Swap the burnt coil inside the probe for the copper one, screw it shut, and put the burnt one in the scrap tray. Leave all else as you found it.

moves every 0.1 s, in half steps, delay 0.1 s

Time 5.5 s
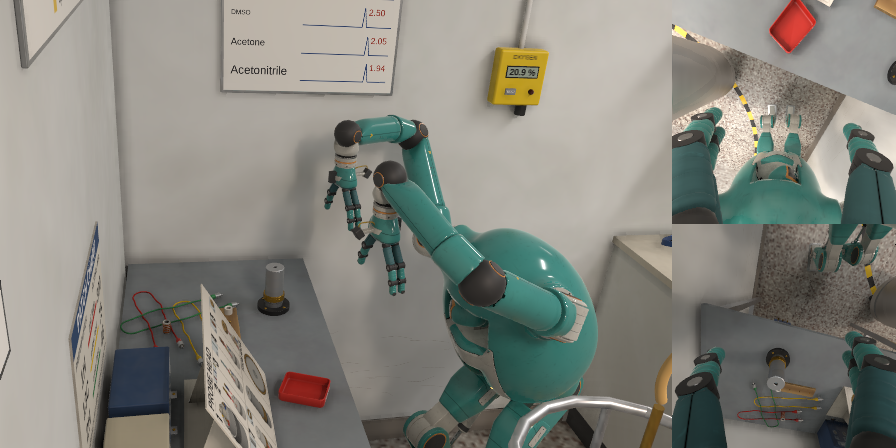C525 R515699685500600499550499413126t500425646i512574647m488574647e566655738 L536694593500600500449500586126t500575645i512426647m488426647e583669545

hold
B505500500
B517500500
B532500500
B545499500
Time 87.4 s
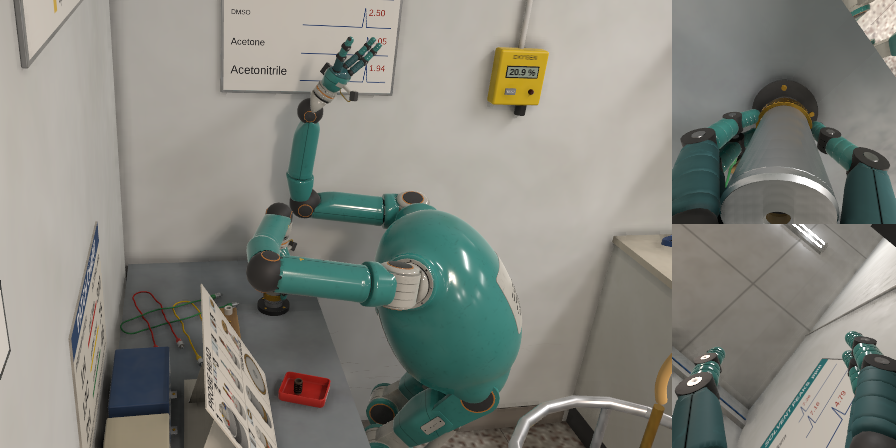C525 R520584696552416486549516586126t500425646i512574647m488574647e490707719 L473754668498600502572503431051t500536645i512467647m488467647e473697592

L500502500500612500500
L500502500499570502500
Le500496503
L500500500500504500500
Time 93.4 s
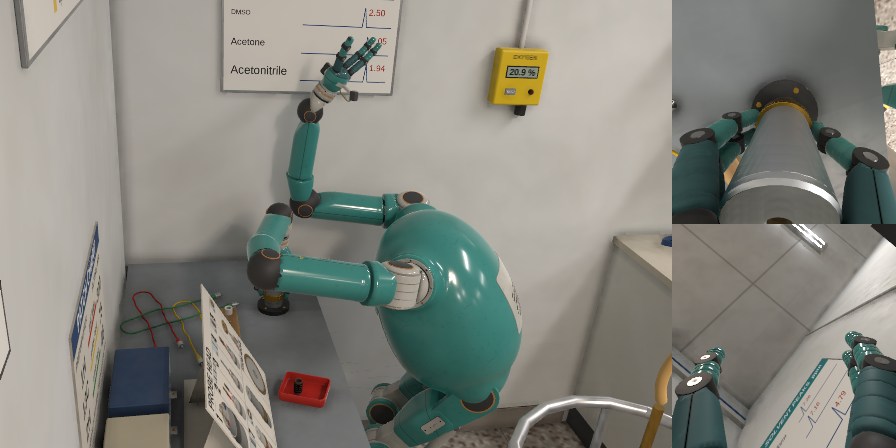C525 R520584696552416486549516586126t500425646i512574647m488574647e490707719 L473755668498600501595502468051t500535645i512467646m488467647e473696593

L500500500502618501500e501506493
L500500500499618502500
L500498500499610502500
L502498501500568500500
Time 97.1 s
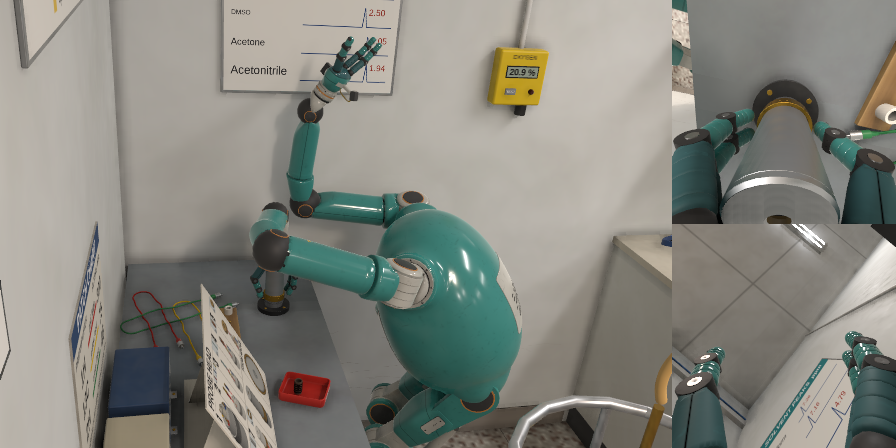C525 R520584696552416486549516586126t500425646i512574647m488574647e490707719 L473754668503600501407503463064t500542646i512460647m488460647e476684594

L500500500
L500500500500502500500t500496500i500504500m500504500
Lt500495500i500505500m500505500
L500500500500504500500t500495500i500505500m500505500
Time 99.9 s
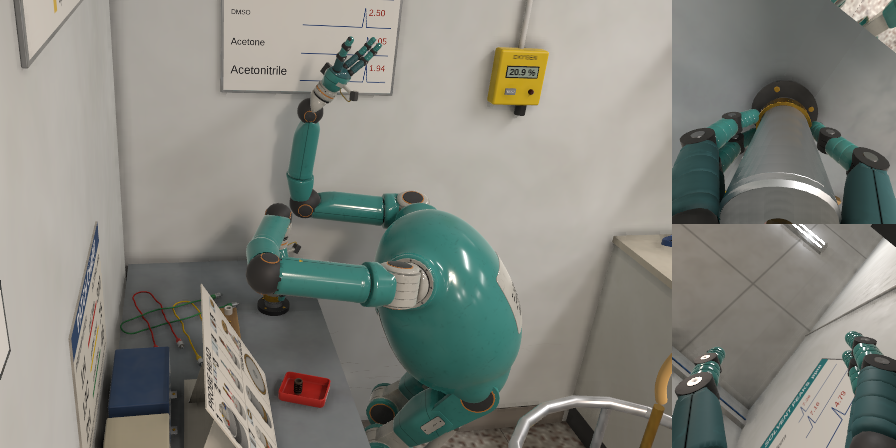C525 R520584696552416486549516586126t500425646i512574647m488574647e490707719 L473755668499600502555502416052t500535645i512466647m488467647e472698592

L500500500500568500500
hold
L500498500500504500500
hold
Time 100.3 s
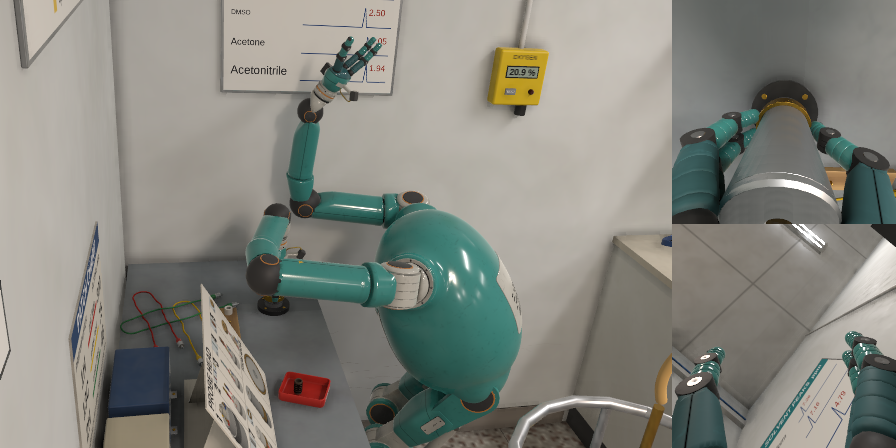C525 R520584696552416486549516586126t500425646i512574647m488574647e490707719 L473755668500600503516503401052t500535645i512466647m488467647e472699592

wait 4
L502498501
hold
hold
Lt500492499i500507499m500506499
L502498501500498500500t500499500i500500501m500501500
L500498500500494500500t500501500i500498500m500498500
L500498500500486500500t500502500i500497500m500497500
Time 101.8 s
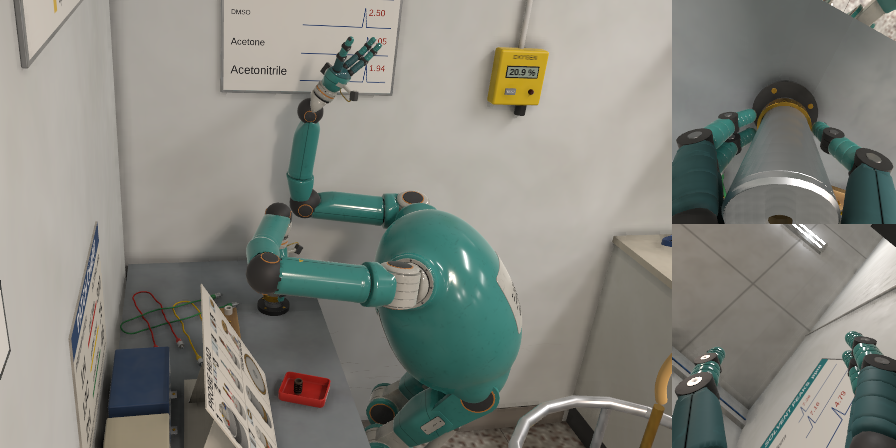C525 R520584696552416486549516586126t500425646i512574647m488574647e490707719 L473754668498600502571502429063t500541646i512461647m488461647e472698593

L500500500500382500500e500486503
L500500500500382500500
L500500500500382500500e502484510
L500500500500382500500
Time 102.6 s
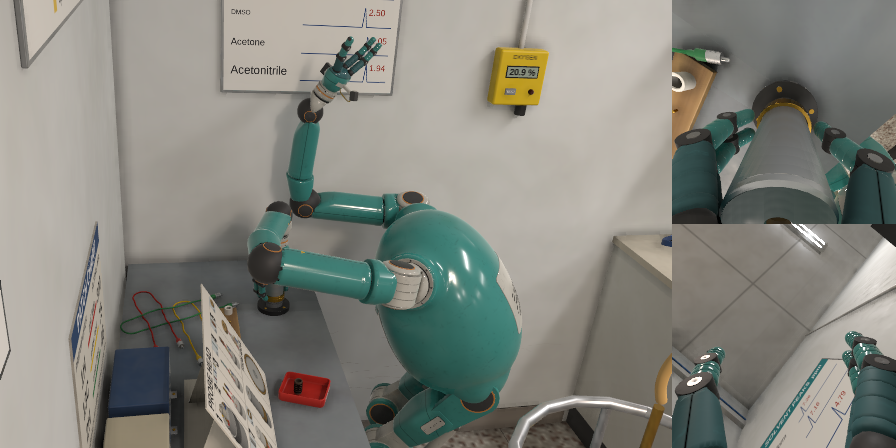C525 R520584696552416486549516586126t500425646i512574647m488574647e490707719 L473754668499600498555503583064t500541646i512461647m488460647e473692595

L500500500500382500500e503486503
L500500500500382500500
L500500500500382500500
L500500500500382500500e504486495
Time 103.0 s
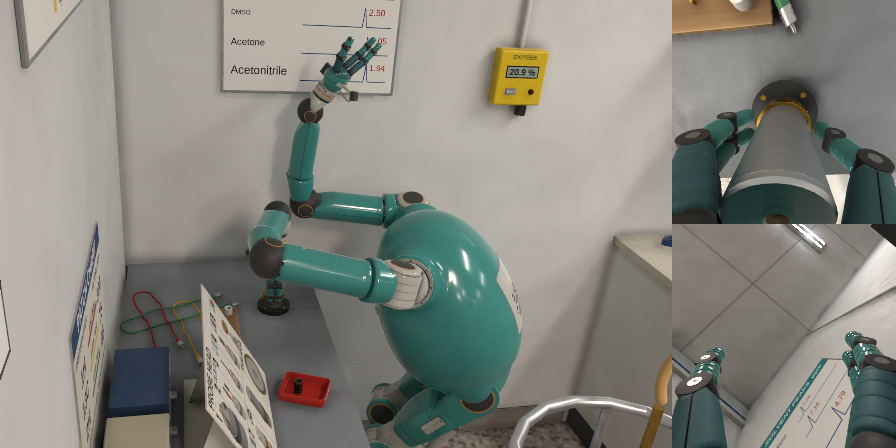C525 R520584696552416486549516586126t500425646i512574647m488574647e490707719 L473754668501600497480503598064t500541646i512461647m488460647e473690595

L500500500500382500500
L500500500500382500500
L500500500500384500500e505486494
L500500500500382500500
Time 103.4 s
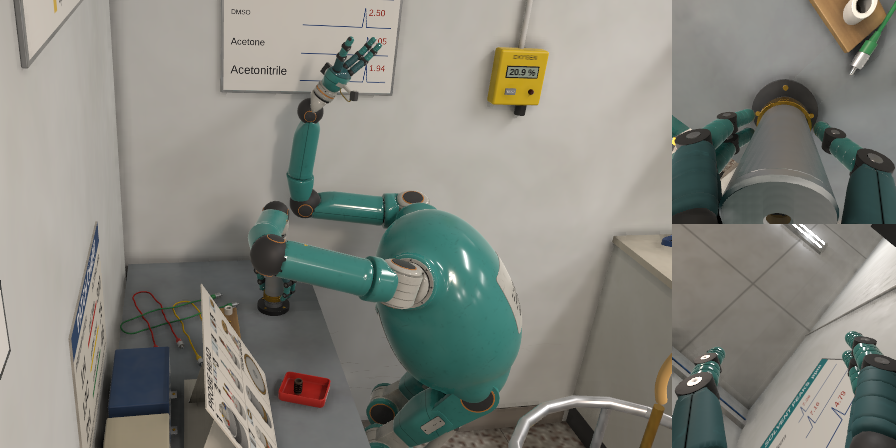C525 R520584696552416486549516586126t500425646i512574647m488574647e490707719 L473754668502600499411503546064t500541646i512461647m488460647e474688595

L500500500500382500500e507480498
L500498500500390500500
L500498500500432500500
L500500500500476500500
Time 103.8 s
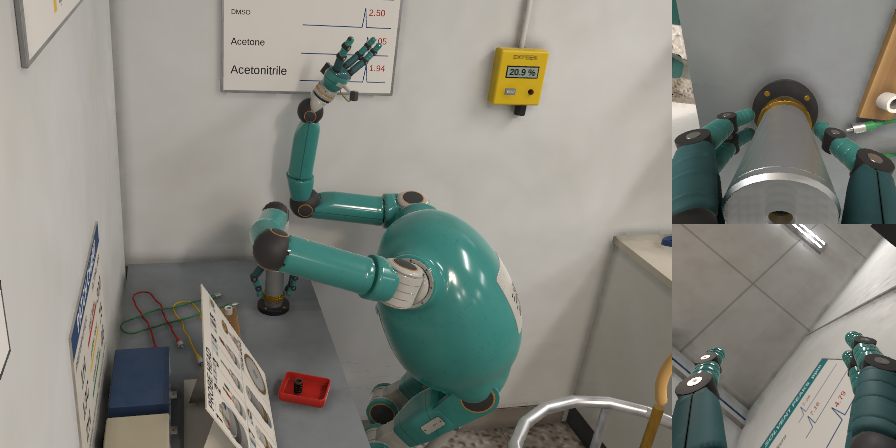C525 R520584696552416486549516586126t500425646i512574647m488574647e490707719 L473754668502600501406502467064t500541646i512461647m488460647e476684594

hold
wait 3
L500502500
hold
hold
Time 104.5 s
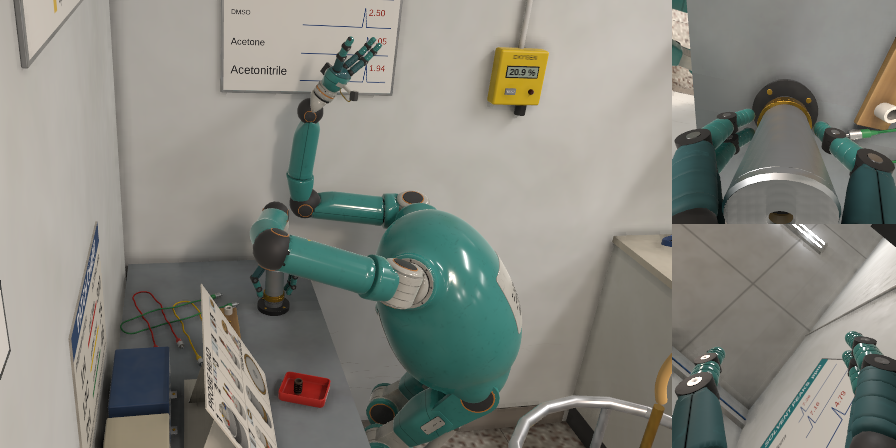C525 R520584696552416486549516586126t500425646i512574647m488574647e490707719 L473754668502600501407502463064t500541646i512461647m488460647e476683594

hold
Lt500495500i500505500m500505500
L500500500500502500500
L500500500500506500500t500495500i500505500m500505500
L500500500500514500500t500499500i500505500m500505500
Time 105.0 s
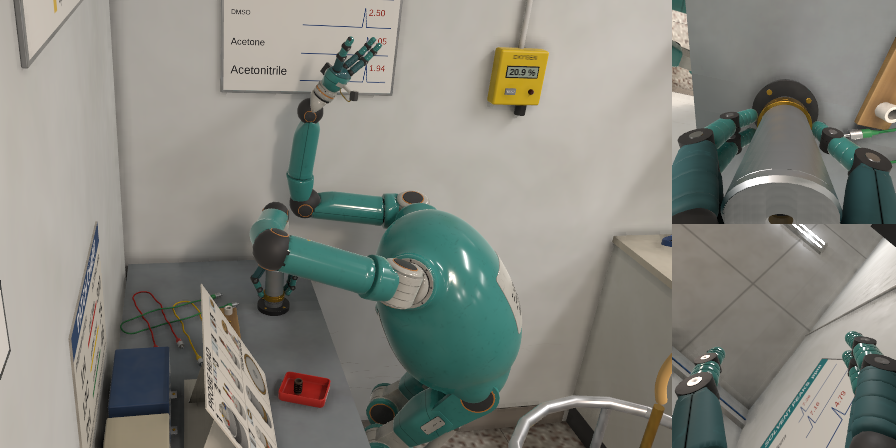C525 R520584696552416486549516586126t500425646i512574647m488574647e490707719 L473754668502600501407502464057t500538646i512464647m488464647e476683594

L500500500500554500500i500505500m500505500
L500500500500596500500i500501500m500501500
L500500500500614500500t500493499i500504499m500504499e496510505
L499500502500616500500t500486497i500509498m500508498
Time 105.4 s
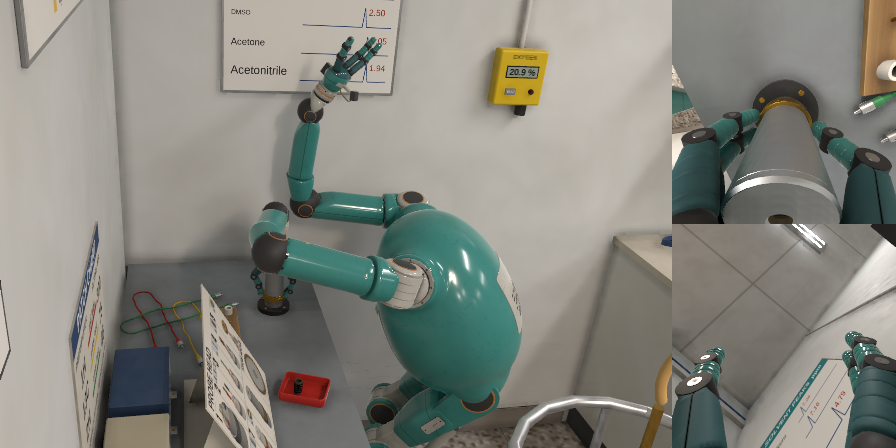C525 R520584696552416486549516586126t500425646i512574647m488574647e490707719 L473755668503600499403503524055t500538646i512466647m488466647e475686595

L500500500500618500500t500482496i500513497m500512497
L500500500500618500500t500484497
L500500500500618500500t500484497i500513497m500513498e497508500
L500498500502618501500
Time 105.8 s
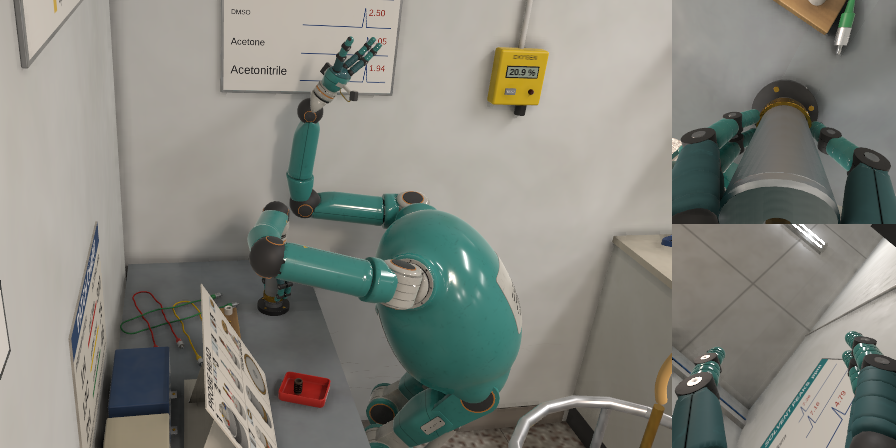C525 R520584696552416486549516586126t500425646i512574647m488574647e490707719 L473755668502600498448503585052t500536645i512467647m488467646e474689595

L500498500500618500500
L500500500500618500500
L500500500500618500500e498508499
L500498500500618500500
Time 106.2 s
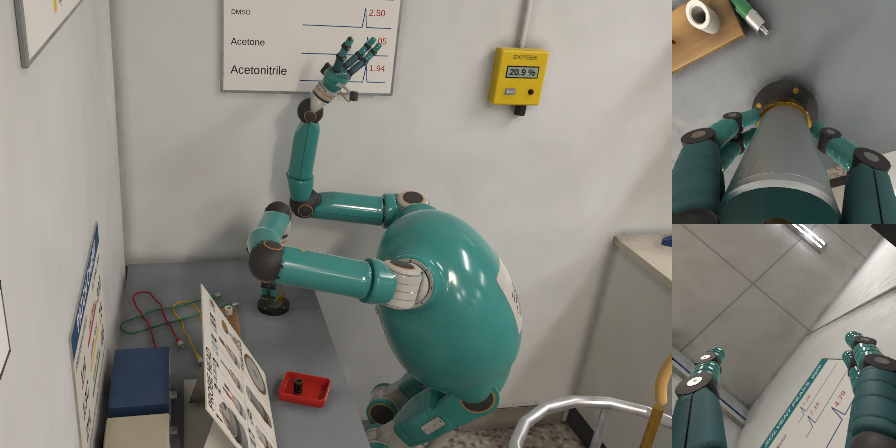C525 R520584696552416486549516586126t500425646i512574647m488574647e490707719 L473755668500600498534502594052t500536645i512467647m488467647e473692595

L500498500502616501500
L500500500502616501500
L500498500500618500500e500506497
L500498500499618502500
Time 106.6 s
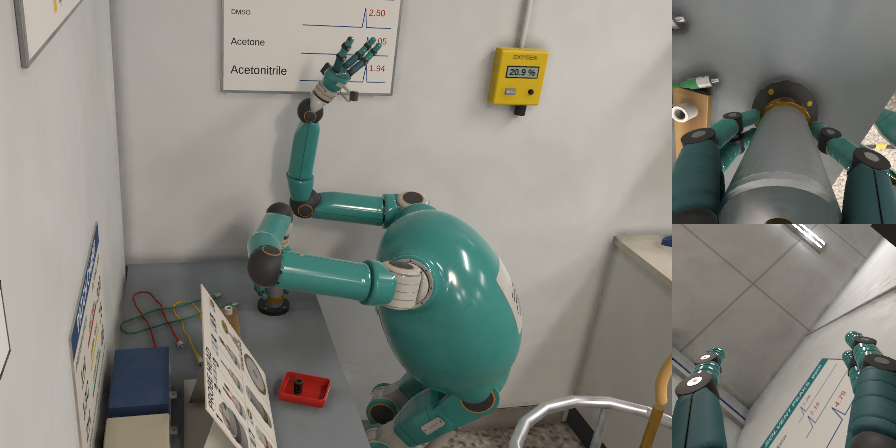C525 R520584696552416486549516586126t500425646i512574647m488574647e490707719 L473755668498600499594502534052t500536645i512467647m488467647e473695594

L500498500500618500500
L500498500500618500500
L499498502500618500500e500508494
L502500501500620500500
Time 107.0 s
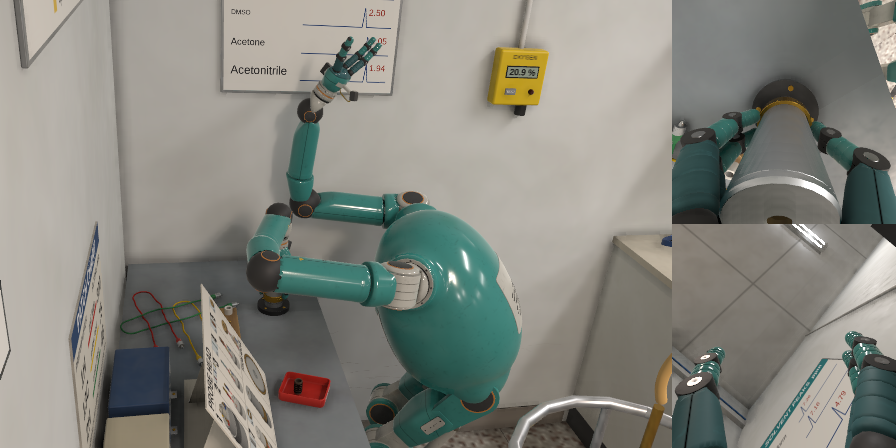C525 R520584696552416486549516586126t500425646i512574647m488574647e490707719 L473755668498600501586503449051t500536645i512467646m488468647e472697593

L503500503500620500500
L503502503500612500500
L503502503500572500500
L502500501500528500500
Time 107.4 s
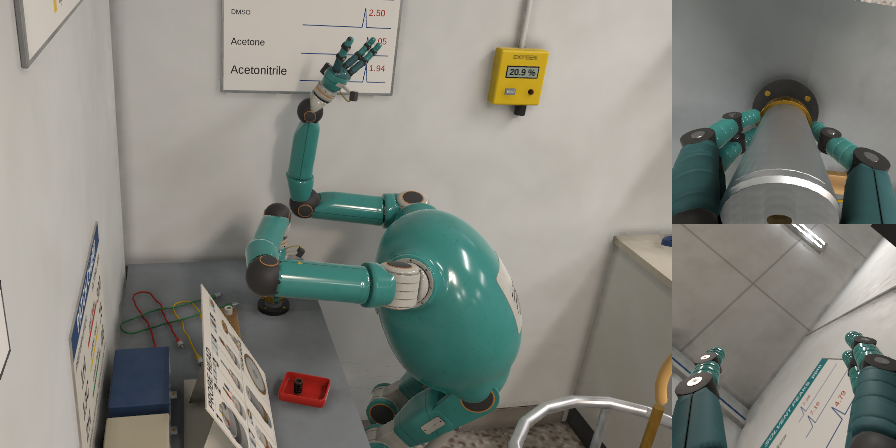C525 R520584696552416486549516586126t500425646i512574647m488574647e490707719 L472755668500600503522503403052t500536645i512467646m488468647e472700592

hold
hold
L503500500500504500500t500487498i500510499m500508499
L504500501500506500500t500496500i500503500m500503500
Lt500501500i500499500m500499500
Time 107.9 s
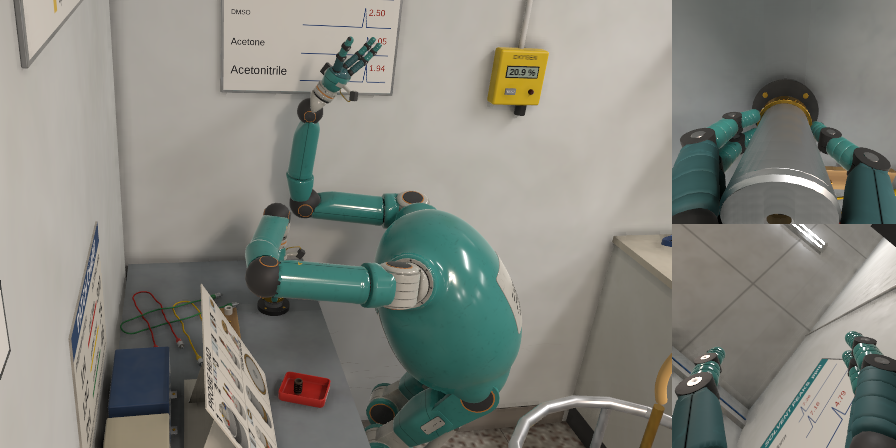C525 R520584696552416486549516586126t500425646i512574647m488574647e490707719 L472754668500600503517503402052t500536645i512467646m488468647e472700592

L504496501t500502500i500498500m500498500
L503480500t500503500i500497500m500497500e503482497
L500460500t500504500i500496500m500496500
L500438500t500511500i500488500m500487500
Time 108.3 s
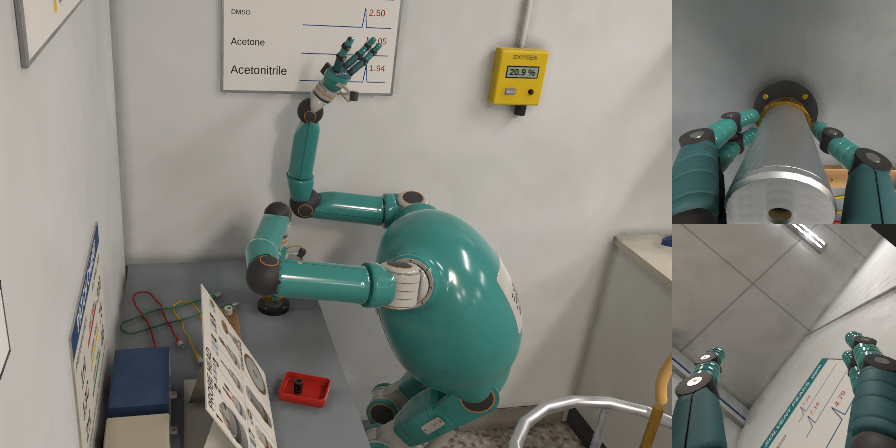C525 R520584696552416486549516586126t500425646i512574647m488574647e490707719 L473751668500600503515503401058t500539646i512464647m488465647e473697592

L500422500t500518500i500481500m500480500
L500410500t500516500i500481500m500480500
L504410498500496500500m500487499
L521418500498470499500e515446505
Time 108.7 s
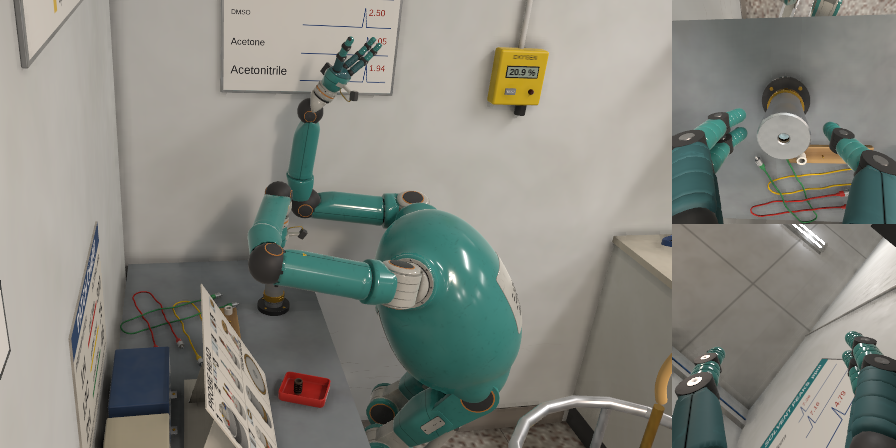C525 R520584696552416486549516586126t500425646i512574647m488574647e490707719 L473736668500600503515503401090t500555646i512448647m488448648e474691593

L538428499497444497500
L547440498497432497500
L547450498498430499500
L535464499498430499500
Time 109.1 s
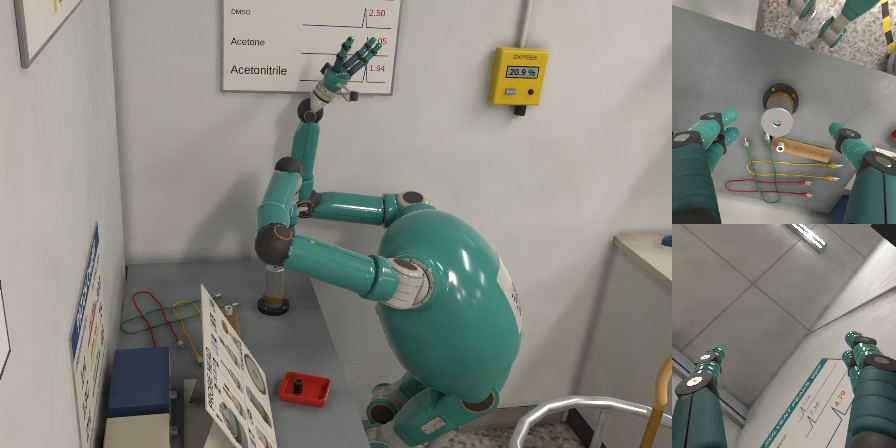C525 R520584696552416486549516586126t500425646i512574647m488574647e490707719 L481719668500600501554501416099t500558646i512442647m488442647e478677595

L521478500497434497500e516466503
L510490501498460499500
L503496500500486500500
hold
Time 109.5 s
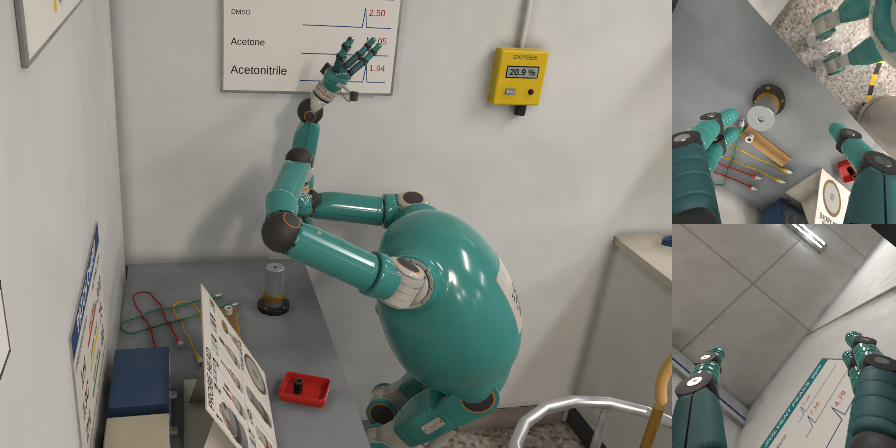C525 R520584696552416486549516586126t500425646i512574647m488574647e490707719 L485714668500600500581500442099t500559646i512442647m488442647e480672595

hold
hold
hold
hold
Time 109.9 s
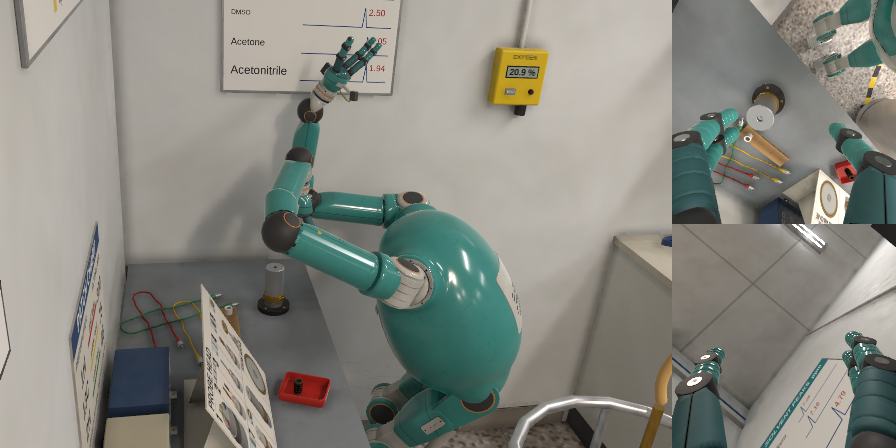C525 R520584696552416486549516586126t500425646i512574647m488574647e490707719 L485714668500600500581500442099t500559646i512442647m488442647e480673595

hold
hold
hold
hold
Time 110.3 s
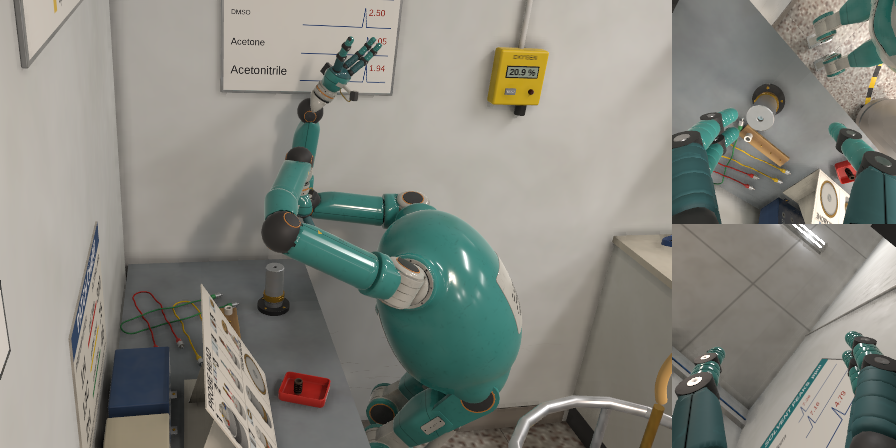C525 R520584696552416486549516586126t500425646i512574647m488574647e490707719 L485714668500600500581500442099t500559646i512442647m488442647e480673595

done
